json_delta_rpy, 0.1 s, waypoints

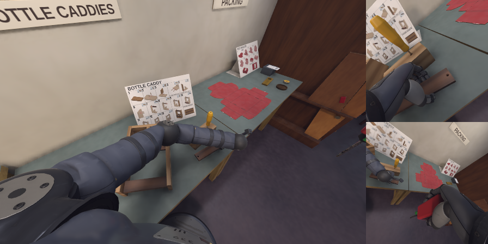R 470 -359 436, 0 0 -100, 88 48 0, 32, tips -6 22 121, 22 66 124, 5 72 125, -12 76 122, -27 68 109. L 575 -31 16, 8 -4 -100, -62 -78 -2, 42, tips 15 -18 124, 21 -75 125, 4 -75 125, -12 -75 122, -27 -79 110. Base. Head 20 47. Camera 126 26 650, 64 23 -73, 34 -94 0

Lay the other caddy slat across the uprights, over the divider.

{"right": {"position": {"x": -0.4, "y": 0.6, "z": 1.3}, "rotation": {"roll": 0.0, "pitch": 0.0, "yaw": 0.2}, "grip": 0.18, "thumb": {"thumb_x": 13.5, "thumb_y": 32.3, "thumb_z": -8.3}, "index": {"index_x": -1.0, "index_y": -17.2, "index_z": -6.1}, "middle": {"middle_x": 0.2, "middle_y": -12.3, "middle_z": -4.7}, "ring": {"ring_x": 1.0, "ring_y": -4.6, "ring_z": -1.3}, "little": {"little_x": 0.1, "little_y": 0.4, "little_z": 0.0}}, "left": {"position": {"x": 0.1, "y": -0.3, "z": -0.2}, "rotation": {"roll": -0.1, "pitch": 0.0, "yaw": -0.2}, "grip": 0.27, "thumb": {"thumb_x": 0.0, "thumb_y": -2.0, "thumb_z": 0.0}, "index": {"index_x": 0.0, "index_y": 1.0, "index_z": 0.0}, "middle": {"middle_x": 0.0, "middle_y": -1.0, "middle_z": 0.0}, "ring": {"ring_x": 0.0, "ring_y": 4.0, "ring_z": 0.0}, "little": {"little_x": -1.0, "little_y": 5.0, "little_z": -1.0}}, "base": {"forward": 0.4, "left": 0.0, "turn_left": 0.0}, "head": {"pan": -0.2, "tilt": 0.0}}
